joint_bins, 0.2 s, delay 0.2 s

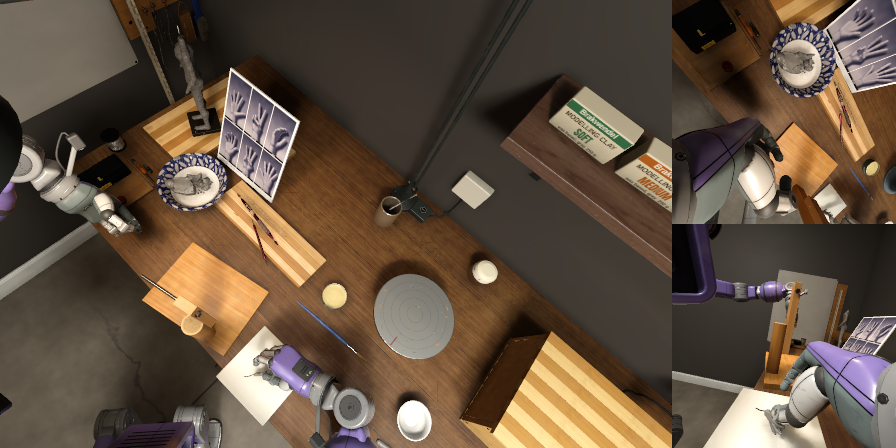R joints -40 50 72 120 144 -69 -55, 274 -339 56, 2 59 -81, 74 53 41, 12, tips 15 27 125, 15 65 125, 7 43 74, -10 40 66. L joints 132 15 -80 62 -56 89 -85, 540 -84 177, -60 -74 -30, -34 -11 94, 13, tips 17 -27 106, 17 -67 108, 6 -43 74, -10 -40 66. Torso joints 262. Camera 274 -386 870, 39 -14 -91, -4 -99 14

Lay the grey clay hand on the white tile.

131 124 150 125 134 111 144 31 128 128 128 128 128 128 128 128 128 128 128 128 130 128 129 128 128 129 129 34 128 128 128 128 128 128 128 128 128 128 128 128 125
